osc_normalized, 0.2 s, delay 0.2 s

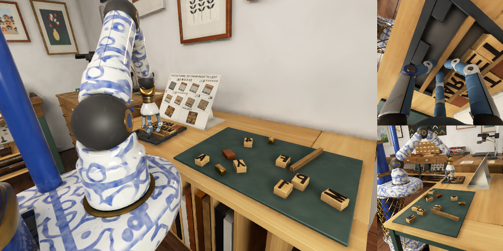R 378 384 29, -4 0 -100, 99 17 -4, 20, tips 0 -18 149, 16 9 146, -16 8 146. Base. Camera -40 -371 372, 62 70 -36, 73 -68 -7

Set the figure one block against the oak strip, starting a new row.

[0.000, 0.000, 0.000, 0.000, 0.000, 0.000, 0.64, 0.000, 0.000, 0.000, 0.000, 0.000, 0.000, 0.000, 0.000, 0.000, 0.000, 0.000, 0.000]
